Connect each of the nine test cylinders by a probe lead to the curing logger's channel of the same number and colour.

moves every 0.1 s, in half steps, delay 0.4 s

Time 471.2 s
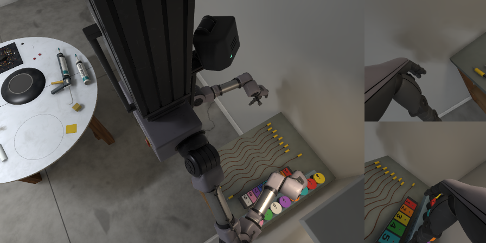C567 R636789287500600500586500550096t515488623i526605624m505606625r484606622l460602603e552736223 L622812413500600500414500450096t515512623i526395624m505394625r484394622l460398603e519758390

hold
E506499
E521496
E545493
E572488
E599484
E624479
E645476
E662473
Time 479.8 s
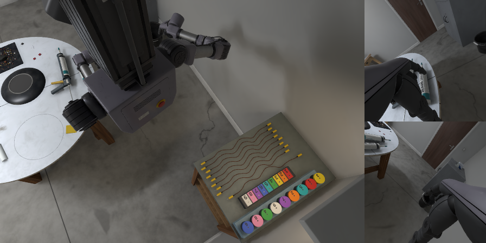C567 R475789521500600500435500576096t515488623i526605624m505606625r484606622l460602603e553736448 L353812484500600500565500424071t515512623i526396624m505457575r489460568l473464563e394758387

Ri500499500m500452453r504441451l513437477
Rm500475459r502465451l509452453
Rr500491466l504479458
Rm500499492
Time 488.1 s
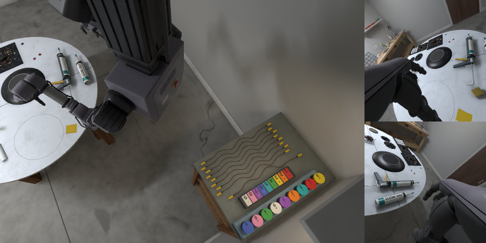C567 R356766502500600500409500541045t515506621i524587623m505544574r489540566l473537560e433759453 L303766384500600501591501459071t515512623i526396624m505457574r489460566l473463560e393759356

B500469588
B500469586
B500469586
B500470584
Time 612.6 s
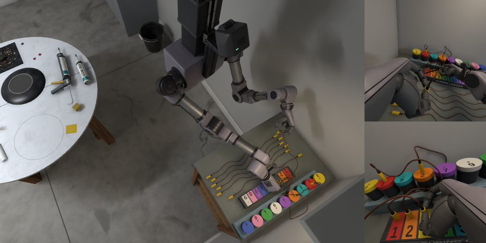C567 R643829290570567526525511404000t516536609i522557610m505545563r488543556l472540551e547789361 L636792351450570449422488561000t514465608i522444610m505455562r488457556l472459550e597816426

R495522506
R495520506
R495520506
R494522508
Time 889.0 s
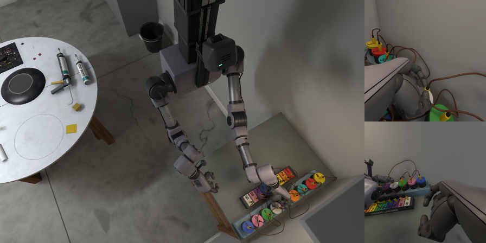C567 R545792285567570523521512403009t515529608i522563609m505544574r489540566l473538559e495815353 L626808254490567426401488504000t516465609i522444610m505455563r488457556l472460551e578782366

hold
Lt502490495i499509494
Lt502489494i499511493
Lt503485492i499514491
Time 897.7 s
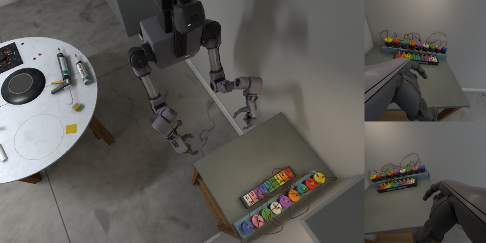C567 R517788334567570523521512403045t515506621i524588623m505544574r489540566l473538559e469814399 L582788366440570461436488576044t515494622i524413623m505457574r489460566l473463559e561814444

hold
hold
hold
hold
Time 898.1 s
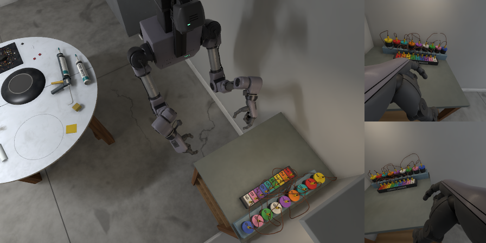C567 R517788333567570523521512403045t515506621i524588623m505544574r489540566l473538559e469813398 L583788366440570461436488576044t515494622i524413623m505457574r489460566l473463559e561814444

hold
hold
hold
hold
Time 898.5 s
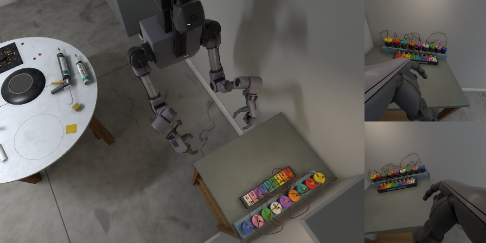C567 R517788333567570523521512403045t515506621i524588623m505544574r489540566l473538559e469813398 L583788366440570461436488576044t515494622i524413623m505457574r489460566l473463559e561814444

hold
hold
hold
hold
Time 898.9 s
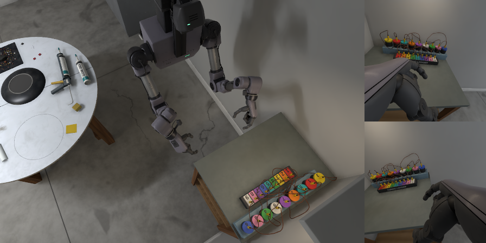C567 R517788333567570523521512403045t515506621i524588623m505544574r489540566l473538559e469813398 L583788366440570461436488576044t515494622i524413623m505457574r489460566l473463559e561814444

done
